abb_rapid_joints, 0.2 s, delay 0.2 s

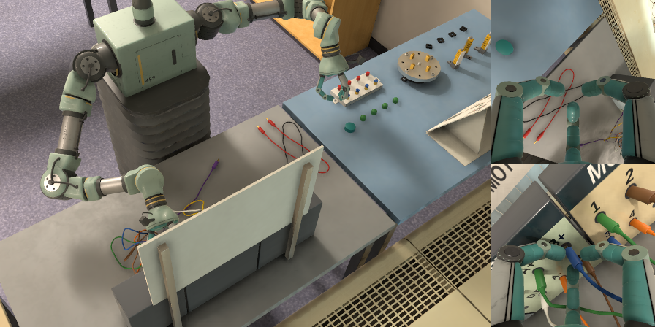R joints 45 42 -53 114 30 -94 -110, 640 -274 973, 89 -19 -42, -46 -34 -82, 23, tips 0 -20 133, 16 10 132, -17 9 133. L joints 62 81 -42 113 110 -93 -131, 492 448 1088, 55 -9 -83, 82 -12 56, 26, tips 0 21 133, 18 -10 133, -18 -11 133. Torso joints 382. Base. Camera 1300 -538 2317, -49 37 -79, 57 82 3
T_ROB_R: MoveAbsJ [45.4,42.2,-52.9,113.7,29.9,-93.5,-109.9], vmax, fine, tool0;
T_ROB_R: g_MoveTo 22.8;
T_ROB_R: Set_thumb [0.0,-19.9,132.6];
T_ROB_R: Set_index [16.4,10.0,132.1];
T_ROB_R: Set_middle [-16.7,9.3,133.1];
T_ROB_L: MoveAbsJ [61.7,81.1,-42.0,112.9,109.5,-93.4,-130.6], vmax, fine, tool0;
T_ROB_L: g_MoveTo 26.3;
T_ROB_L: Set_thumb [0.0,21.1,132.7];
T_ROB_L: Set_index [18.2,-10.5,132.7];
T_ROB_L: Set_middle [-18.4,-10.6,132.9];
Set_torso [381.6];
Set_base [0.0,0.0,0.0];

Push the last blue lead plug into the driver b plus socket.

T_ROB_R: MoveAbsJ [45.0,42.4,-53.2,113.8,28.7,-92.6,-109.8], vmax, fine, tool0;
T_ROB_R: g_MoveTo 19.3;
T_ROB_R: Set_thumb [0.0,-15.9,132.6];
T_ROB_R: Set_index [14.7,8.0,132.3];
T_ROB_R: Set_middle [-14.8,7.7,132.7];
T_ROB_L: g_MoveTo 26.4;
T_ROB_L: Set_thumb [0.0,21.4,132.0];
T_ROB_L: Set_index [18.2,-10.4,132.8];
T_ROB_L: Set_middle [-18.3,-10.6,132.9];
